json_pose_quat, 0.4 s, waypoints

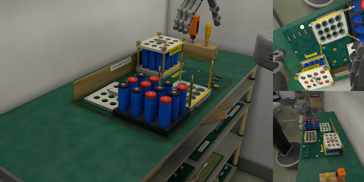R 537 22 304, 0 0 -100, 0 100 0, 152, tips 0 -92 176, 30 90 178, 0 90 178, -30 90 178. Base. Camera -393 843 623, 77 -45 -45, -50 -87 2
{"arm": {"position": [0.537, 0.022, 0.304], "rotation": [0.000, 0.000, -1.000, 0.000], "gripper": 0.152, "thumb": [0.000, -0.092, 0.176], "index": [0.030, 0.090, 0.178], "middle": [0.000, 0.090, 0.178], "ring": [-0.030, 0.090, 0.178]}, "base": [0.000, 0.000, 0.000]}

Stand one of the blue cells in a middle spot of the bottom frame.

{"arm": {"position": [0.538, 0.022, 0.233]}}
